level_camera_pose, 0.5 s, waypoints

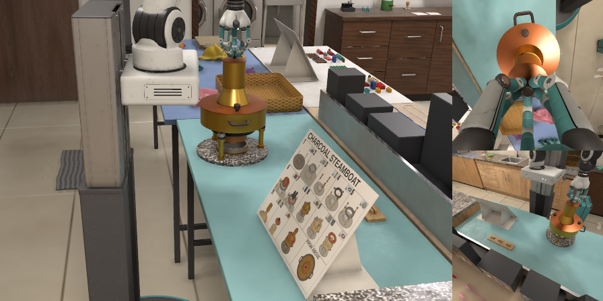R 38 466 1972, 1 100 2, -60 -1 80, 18, tips 0 -17 146, 16 -5 146, 10 13 147, -10 14 147, -16 -5 147. Base. Camera 847, 1 39 92, 100 -2 0
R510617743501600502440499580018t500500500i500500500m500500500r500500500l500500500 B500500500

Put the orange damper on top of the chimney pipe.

R509615743501600502440499580025t500495499i505498499m503504500r497504500l495499499
